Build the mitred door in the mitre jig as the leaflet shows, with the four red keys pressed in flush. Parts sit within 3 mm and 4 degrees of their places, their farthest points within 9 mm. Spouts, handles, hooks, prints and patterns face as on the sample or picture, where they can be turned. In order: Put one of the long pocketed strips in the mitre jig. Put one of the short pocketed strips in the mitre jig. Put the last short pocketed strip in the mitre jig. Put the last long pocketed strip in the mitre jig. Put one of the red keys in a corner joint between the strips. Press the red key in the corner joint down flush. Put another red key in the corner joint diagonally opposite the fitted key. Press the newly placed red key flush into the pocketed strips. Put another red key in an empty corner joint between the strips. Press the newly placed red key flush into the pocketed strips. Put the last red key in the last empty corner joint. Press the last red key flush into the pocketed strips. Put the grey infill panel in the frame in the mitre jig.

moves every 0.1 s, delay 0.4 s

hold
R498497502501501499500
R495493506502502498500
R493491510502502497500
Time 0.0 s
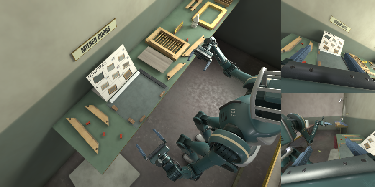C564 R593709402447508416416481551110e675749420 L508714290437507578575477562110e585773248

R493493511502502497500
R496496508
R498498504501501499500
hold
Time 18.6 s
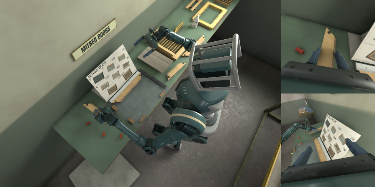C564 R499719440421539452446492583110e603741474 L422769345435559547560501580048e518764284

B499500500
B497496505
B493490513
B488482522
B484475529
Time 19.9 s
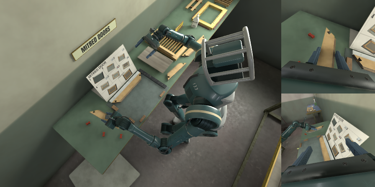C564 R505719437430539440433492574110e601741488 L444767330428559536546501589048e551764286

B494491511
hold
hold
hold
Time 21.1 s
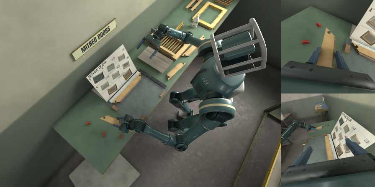C564 R508719435437539433425492566110e599741496 L462766327426560532540501592048e568764289

L519516530501510500500
L513515520500506500500
L506510509500503500500
L503504503
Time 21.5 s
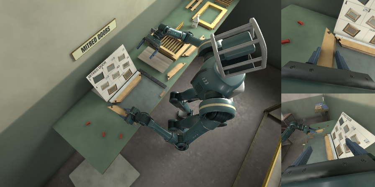C564 R508719435437539433425492566110e599741496 L473767344433560544556501583048e571766291

hold
hold
hold
hold
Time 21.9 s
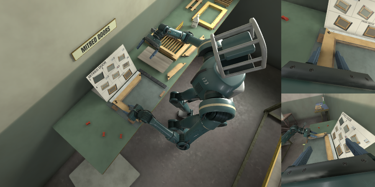C564 R508719435437539433425492566110e599741496 L476772350436560548561501579048e573768291

L499505500e503503504
L498512501500500501500
L499515501
L500513501
L498508501
L495504502
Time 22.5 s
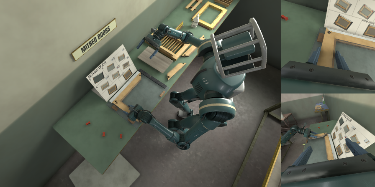C564 R508719435437539433425492566110e599741496 L476774350436560548561501580048e574769293

L494500503
L495500503
hold
hold
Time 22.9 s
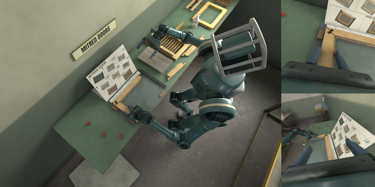C564 R508719435437539433425492566110e599741496 L475778350435559548561502579048e575769293

hold
L500500500500500500513
hold
hold
L500500500
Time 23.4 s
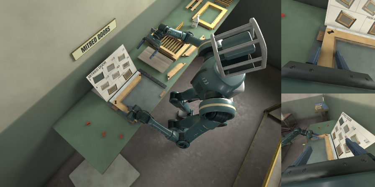C564 R508719435437539433425492566110e599741496 L474778351435559548561502579048e574769294

L500494500
L500483500
L500476500
L500476500
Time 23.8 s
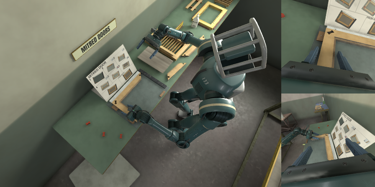C564 R508719435437539433425492566110e599741496 L474778351435559548561502579061e573769294

L500483500
L500491500
L500498500
hold
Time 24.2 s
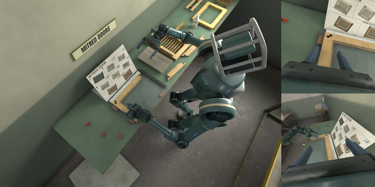C564 R508719435437539433425492566110e599741496 L474770351435559548561502580061e570767294

hold
B499499498
B497496491
B494491482
B490486472
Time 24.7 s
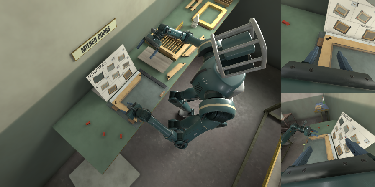C564 R508719435437539433425492566110e599741496 L474767351435559548561502580061e569767294

B485481463
B482477454
B479473447
B476470440
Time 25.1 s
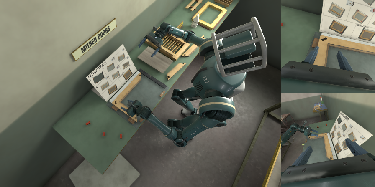C564 R514719443434539436428492569110e608741500 L475768361438559551564502577061e569767299

B474467435
B473466432
B472465429
B471464427
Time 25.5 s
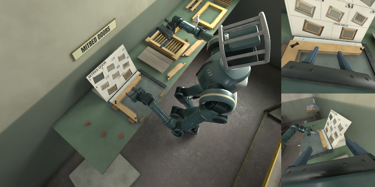C564 R536719469425539447440492579110e637741510 L486768394446559560575502566061e568767318

B470464427
B471464428
B472466431
B474468434
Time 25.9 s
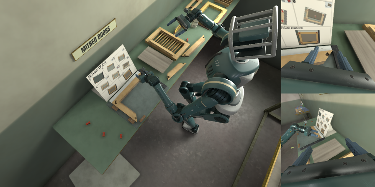C564 R572719498415539463457492590110e680741517 L507768435460559570587502549061e573767344

B476470440
B479473446
B482477453
B485481461
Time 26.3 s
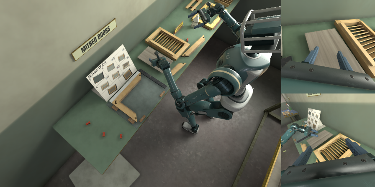C564 R613719518410539481477492597110e723741515 L537767470475559576595502530061e582767367

B489485471
B493490480
B496495489
hold
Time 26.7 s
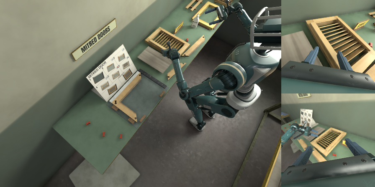C564 R644719527408539495491492599110e751741509 L561767490486559579599502516061e591767382

hold
hold
hold
hold
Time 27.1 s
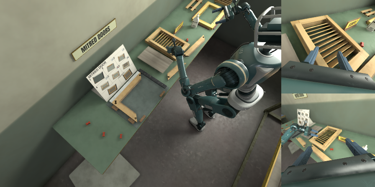C564 R652719529408539498495492600110e759741506 L568767495489559580599502512061e594767386

L504496491500504500504
L509491480500509500500
L514487470500513500500
L517485464500516500500
L517486461499517500500
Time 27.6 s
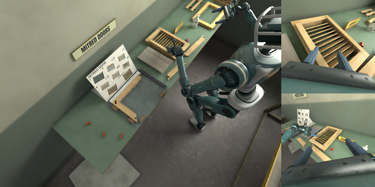C564 R652719529408539498495492600110e759741506 L568767495489559580599502512061e593767385

L516488462499518500500e491489469
L513494465499519499500e494491473
L510499468500519499500
L506506471499518500500
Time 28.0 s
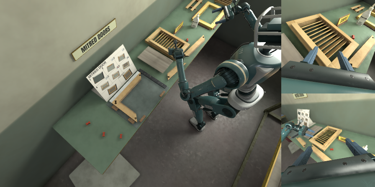C564 R652719529408539498495492600110e759741506 L575761480508560580599502489065e588763371

L503511473499518500500
L499512471500518500500
L497513468500518500500
L494513464499518500500
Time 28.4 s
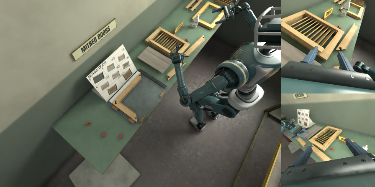C564 R652719529408539498495492600110e759741506 L579759467526560575594501466065e586759361

L492512463499517500500
L493509468499513500500e500494489
L494507476499509500500
L497504487500505500500
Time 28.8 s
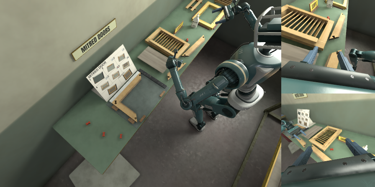C564 R652719529408539498495492600110e759741506 L579765454545561566582501443065e585755354

hold
hold
hold
L503508504
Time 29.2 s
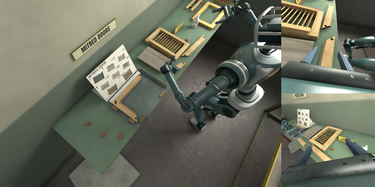C564 R652719529408539498495492600110e759741506 L576768442556561557571500430065e585753350

L505515507499499500500
L506518507
L504517505
L502516503
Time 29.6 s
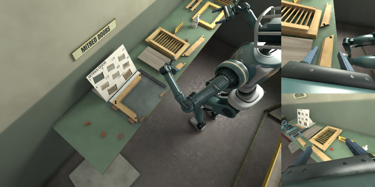C564 R652719529408539498495492600110e759741506 L576769442556561556571500429065e586754350

L501514501
L500508500
L500503500
L500500500500500501500
